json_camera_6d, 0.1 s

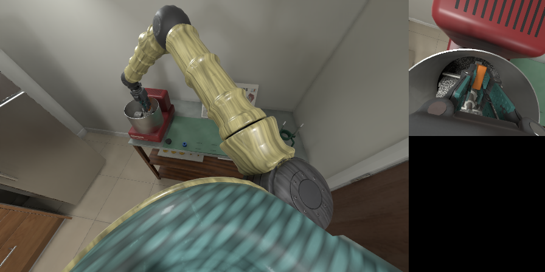R -412 -223 977, 4 43 90, 99 13 -10, 13. Base. Head -39 52. Camera 841, 0 -61 -79
{"arm": {"position": [-0.412, -0.223, 0.977], "rotation": [0.159, -0.895, 0.418, 0.987, 0.127, -0.103], "gripper": 0.013}, "base": [0.000, 0.000, 0.000], "head": [-0.689, 0.910]}

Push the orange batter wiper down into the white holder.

{"arm": {"position": [-0.411, -0.219, 0.981], "rotation": [0.163, -0.894, 0.418, 0.986, 0.130, -0.106], "gripper": 0.000}, "base": [0.000, 0.000, 0.000], "head": [-0.689, 0.910]}
